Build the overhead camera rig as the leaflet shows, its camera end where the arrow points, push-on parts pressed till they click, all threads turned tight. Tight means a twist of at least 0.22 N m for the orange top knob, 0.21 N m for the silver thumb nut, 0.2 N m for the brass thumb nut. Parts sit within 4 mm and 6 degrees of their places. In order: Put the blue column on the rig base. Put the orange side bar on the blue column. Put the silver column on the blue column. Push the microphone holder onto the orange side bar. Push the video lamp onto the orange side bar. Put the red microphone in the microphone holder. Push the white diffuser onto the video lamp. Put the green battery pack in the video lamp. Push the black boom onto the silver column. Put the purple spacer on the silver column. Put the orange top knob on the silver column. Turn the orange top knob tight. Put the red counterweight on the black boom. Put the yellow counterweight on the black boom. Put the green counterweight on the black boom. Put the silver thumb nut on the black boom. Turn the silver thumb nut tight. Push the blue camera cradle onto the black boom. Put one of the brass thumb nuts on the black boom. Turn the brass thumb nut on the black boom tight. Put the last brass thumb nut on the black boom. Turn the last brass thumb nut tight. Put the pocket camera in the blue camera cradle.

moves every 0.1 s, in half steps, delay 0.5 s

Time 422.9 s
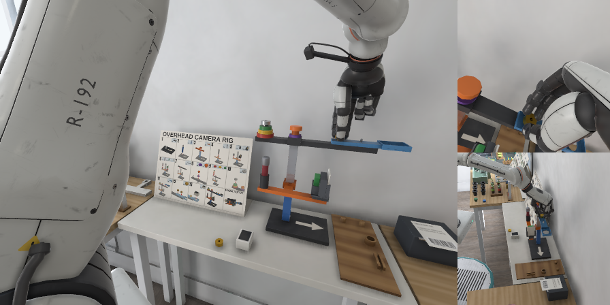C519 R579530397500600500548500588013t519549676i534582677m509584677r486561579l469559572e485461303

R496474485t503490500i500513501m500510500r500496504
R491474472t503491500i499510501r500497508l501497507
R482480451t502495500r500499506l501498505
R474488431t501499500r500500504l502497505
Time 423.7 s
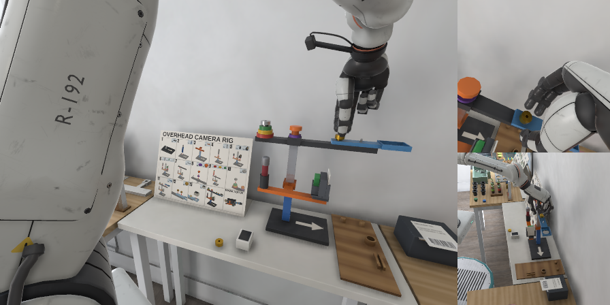C519 R577525393500600501549500587038t520537676i534596678m508596678r486557586l469557577e483460301

R416568467497468502500r500500503l500500501
R416570480497466502500
R412572485497466502500t501500500
R415572485500466503500
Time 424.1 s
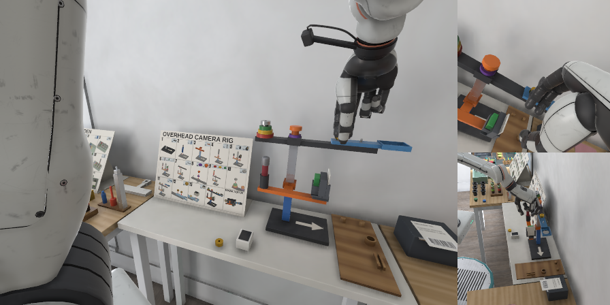C519 R568527376501600502545498590038t520536676i534596678m508596678r486557590l470555583e471456291

R414574484500466503500
R416572484500466503500
R414572484500464503500
R416572484500466503500
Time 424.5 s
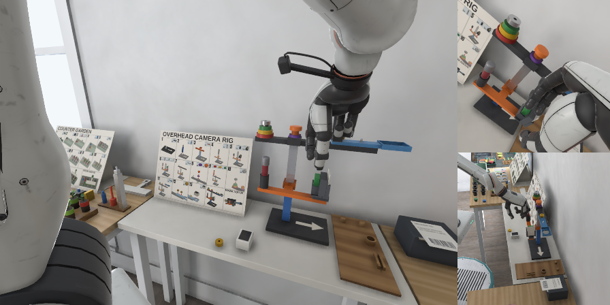C519 R551541370501600501523499597038t520536676i534596678m508596678r486557593l470555585e461455284

R416572484500466503500
R415572485500466503500
R419572495500466503500
R421578506500466503500
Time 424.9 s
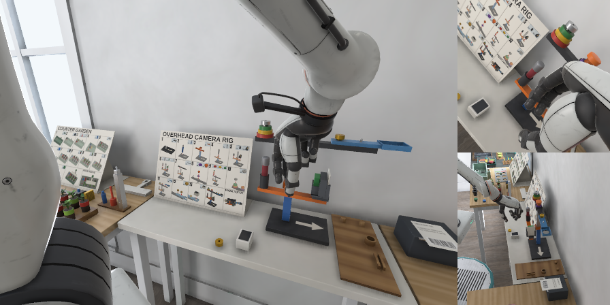C519 R532557367501600501498499600038t521536676i534596678m508596678r486557593l470555585e457454282

R429580526500466503500
R437578539500466503500
R445576553501468502500
R453574560503472500500
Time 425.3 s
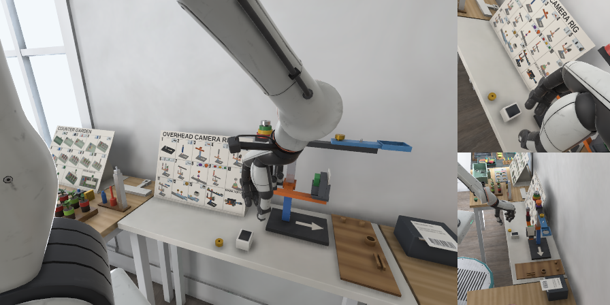C519 R514572364501600501473499596038t521536676i534596678m508596678r486557593l470555585e456454281

R462562552503478500500
R472548539504482502500
R483536524504490502500
R491526512503496500500
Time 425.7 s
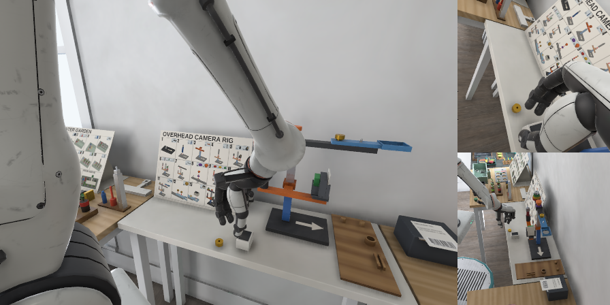C519 R499590370500600500449500586038t521536676i534596678m508596678r486557593l470555585e465455289

R497512505
hold
R502498499
R500500497501500502500
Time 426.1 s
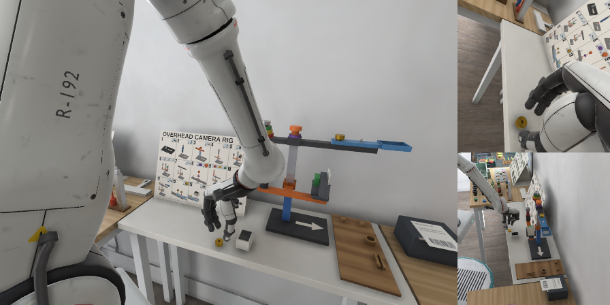C519 R492602380500600500436500577038t521536676i534596678m508596678r486557593l470555585e475459304

hold
hold
R500512500
R500526500
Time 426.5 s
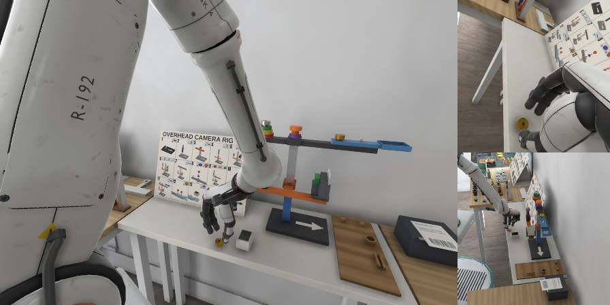C519 R491605382500600500435500576038t521536676i534596678m508596678r486557593l470555585e477460308

R500530500
R500522500
R499516498
R500510497
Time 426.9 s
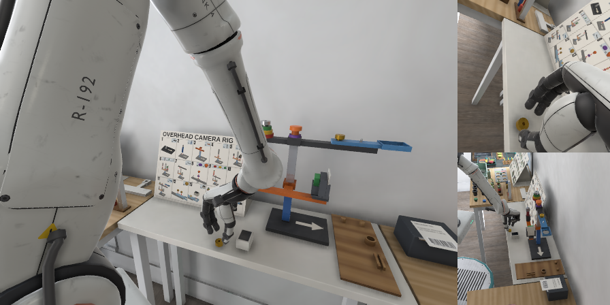C519 R491605381499600501435499576038t521536676i534596678m508596678r486557593l470555585e477461308

R500504497
hold
hold
Rt500504500i500496500m500496500
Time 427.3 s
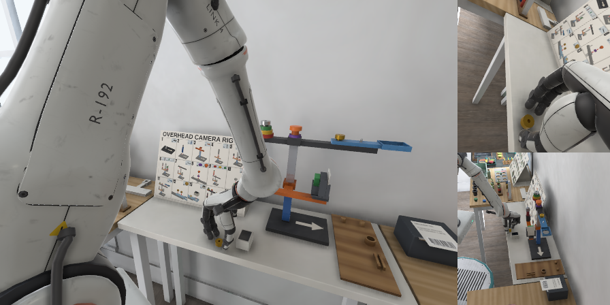C519 R491611382499600500435499576038t521536676i534596678m508596678r486557593l470555585e480463312

hold
Ri500496500m501495500
Rt500503500i500496500m501495500
Rt500503500i500496500m500495500
Ri500496500m500495500
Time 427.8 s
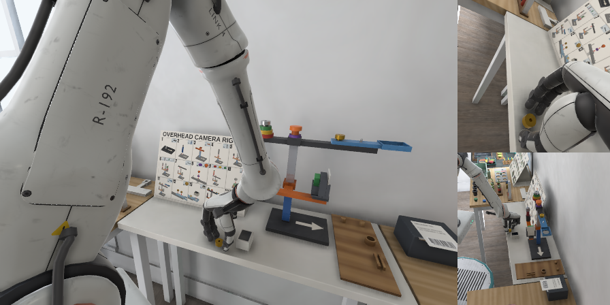C519 R491612382499600501435499576038t521536676i534596678m508596678r486557593l470555585e481463313

Rt500503500i500496500m500495500
Rt500503500i500496500m500495500
Rt500503500i500496500m500495500
Rt499500500i500495500m500499500
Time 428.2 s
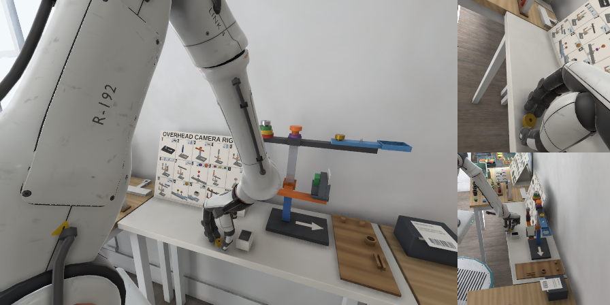C519 R491612382499600501435499576028t522541676i534590678m509590678r486557593l470555585e481463313

Rt499499500i500495500
R500500500500498500500t500502500i499499500m500498499
Rt501509498i499499499m500495498r500500498l501501498
Rt501511498i499499499r500500496l501501496
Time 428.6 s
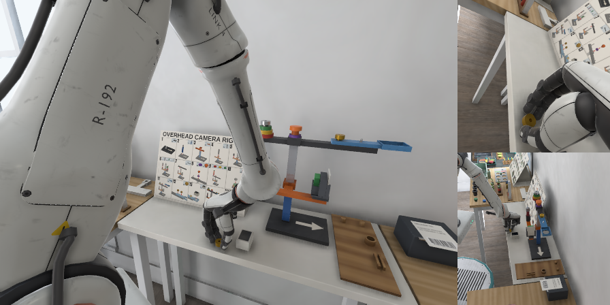C519 R491612382499600501435499576019t522544676i534585678m509584678r486557593l470555585e481463313

R500494497t501511497i499497498r500500496
R500486497i499496498m499495498r500500496l501501496
R502472496500502500500r500500496l501501496
R506458495r500500496
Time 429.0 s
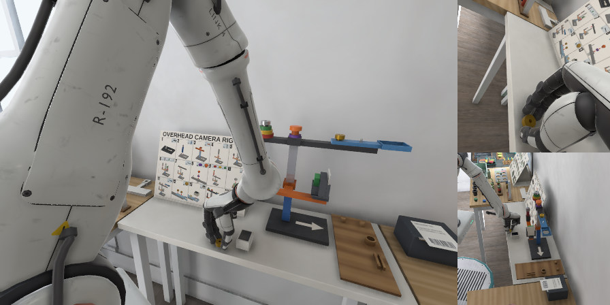C519 R491612382499600501435499576019t521543677i534582678m509583678r486557593l470555585e481463313

R517438492500504500500r499501496l500501497
R530420487500508500500i499495499m500494498r499501496l500501497
R541406481500512500500t500511497r500501496l500501497
R542406479498512501500t500512496i499494498m500493497r500501497l500501497
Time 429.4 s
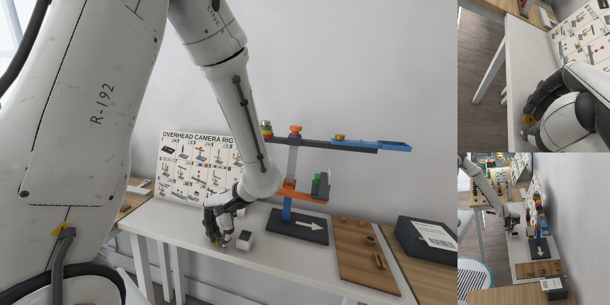C519 R491611382499600501435499576016t522546676i534583677m509583678r486557588l470557580e480463312

R545406480498512501500t500513496r500502497
R546406481497512500500m500492497l500501498
R549408482497514500500r499502498
R553410484497514500500
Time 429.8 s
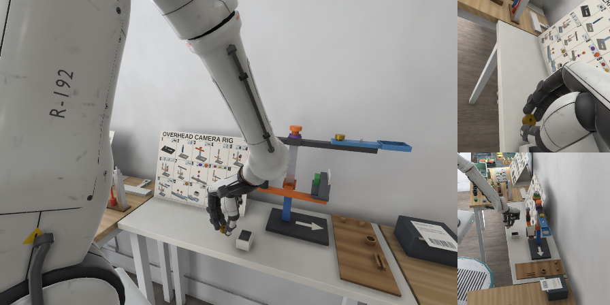C519 R495599380500600501437499578016t522546676i534583677m509583678r486558584l470558576e475459303

R563414489498516501500
R572422494498518501500
R581432500497518500500
R588442505497520500500
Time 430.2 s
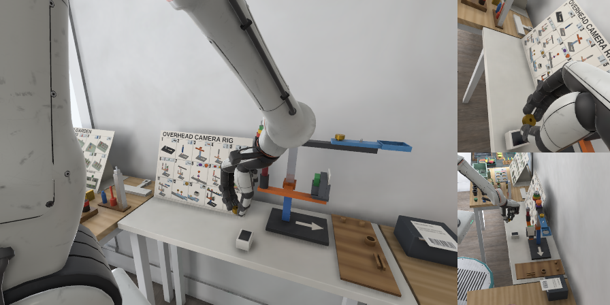C519 R505576376500600502446498584015t522546676i534583677m509582678r486560580l469559573e466455291

R591446510497522500500
R591450510499522498500
R593450508499522498500
R593450508500522500500
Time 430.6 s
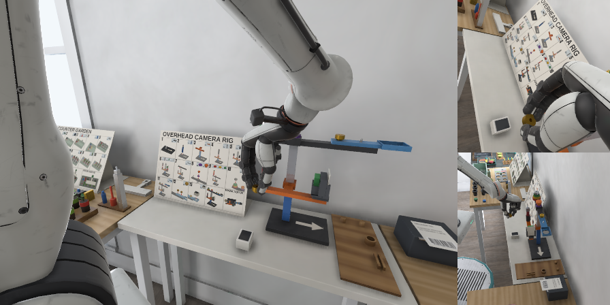C519 R517560374499600502455498589015t522546676i534583677m509582678r485560579l469560572e463455286

R593450508500522497500
R591450510500522497500t499511497i499495499m499493497r500501500
R591448510500522497500t500513496m499492496
R591450510500522497500
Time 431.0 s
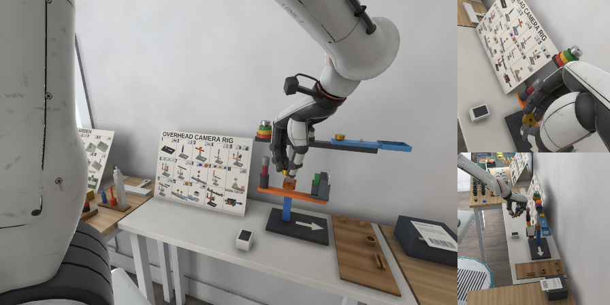C519 R539547376499600501471499596015t522546676i534583677m509582678r485560579l469560572e469456290

R593450511500522497500t500513497i499494498
R591450512500522497500
R587452520502520496500
R584458536502518496500
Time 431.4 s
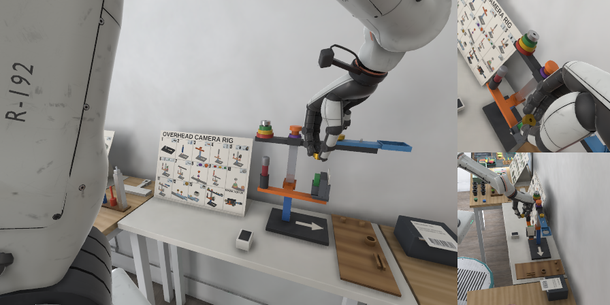C519 R556537377499600500485499599015t522546676i534583677m509582678r486561579l469560572e478458294

R565474551500512497500
R539494556
R517508545
R504516522
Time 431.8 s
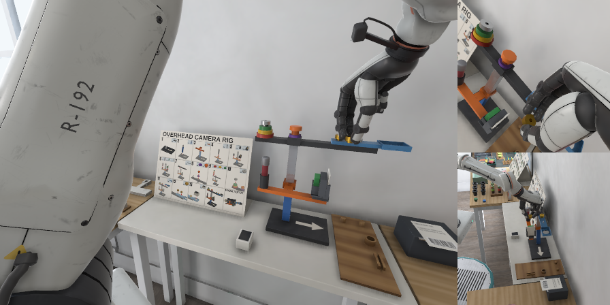C519 R579526380499600500503500600015t522546676i534582678m509582678r486561579l469560572e490462299

R501516507503500498500
hold
hold
hold
